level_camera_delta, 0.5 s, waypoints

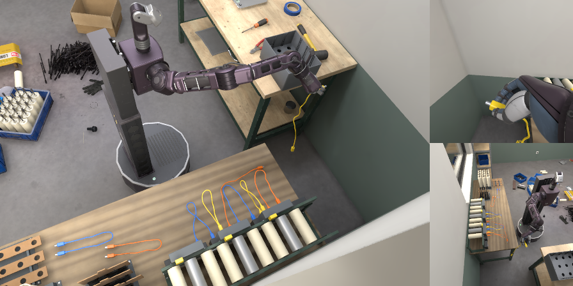R 533 1012 852, 66 71 25, 35 0 -94, 10, tips 12 28 105, 20 50 105, 5 50 105, -9 36 47, -18 35 43. Base. Camera 2232, 7 87 49, 100 -8 0

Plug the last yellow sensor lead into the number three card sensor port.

R500498500500500500491t503520493i498489496m499491495r500500500l501499501 B500500500
